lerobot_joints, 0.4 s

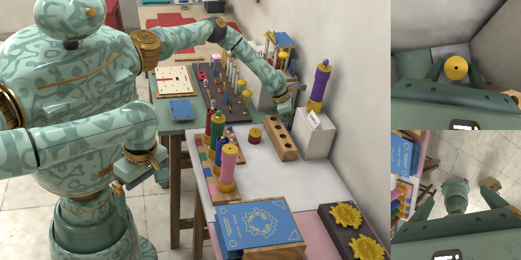R joints 122 29 -100 107 -102 104 -137, 434 -96 284, 0 0 -100, 0 -100 0, 110. L joints 81 90 -112 73 98 -25 -155, 401 721 29, 47 26 -84, 50 -87 0, 58. Torso joints 313. Base. Camera 902 -482 941, -51 60 -61, 75 66 4
{"right_j1.pos": 122.1, "right_j2.pos": 29.0, "right_j3.pos": -100.3, "right_j4.pos": 107.0, "right_j5.pos": -101.9, "right_j6.pos": 103.5, "right_j7.pos": -137.1, "right_grip.pos": 100, "left_j1.pos": 81.4, "left_j2.pos": 89.6, "left_j3.pos": -112.1, "left_j4.pos": 72.5, "left_j5.pos": 97.8, "left_j6.pos": -24.8, "left_j7.pos": -155.2, "left_grip.pos": 53, "t1.pos": 312.7, "forward.pos": 0.0, "left.pos": 0.0, "turn_left.pos": 0.0}

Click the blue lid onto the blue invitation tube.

{"right_j1.pos": 122.1, "right_j2.pos": 28.9, "right_j3.pos": -100.3, "right_j4.pos": 106.9, "right_j5.pos": -101.9, "right_j6.pos": 103.5, "right_j7.pos": -137.1, "right_grip.pos": 100, "left_j1.pos": 81.1, "left_j2.pos": 89.5, "left_j3.pos": -112.3, "left_j4.pos": 72.5, "left_j5.pos": 97.7, "left_j6.pos": -24.4, "left_j7.pos": -155.1, "left_grip.pos": 34, "t1.pos": 312.7, "forward.pos": 0.1, "left.pos": 0.1, "turn_left.pos": 0.0}
